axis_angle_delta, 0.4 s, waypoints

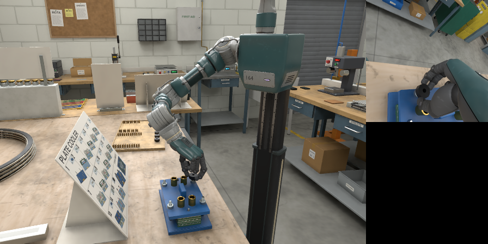R 466 -4 91, 2 2 -100, -41 91 1, 24, tips 16 30 124, 24 70 125, 6 67 126, -10 40 66, -21 39 59. Base. Camera 1043 529 545, -67 -67 -32, -70 71 0

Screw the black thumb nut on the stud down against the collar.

position: -0.2 -0.2 0.0; rotation: 0.02 0.03 -1.00 41.7; gripper: 0.6; thumb: 0.2 2.1 -0.8; index: -0.2 -1.3 -0.3; middle: 0.0 -1.2 -0.5; ring: -0.1 0.0 -0.5; little: 0.1 0.0 -0.4
base: 0.0 0.0 0.0
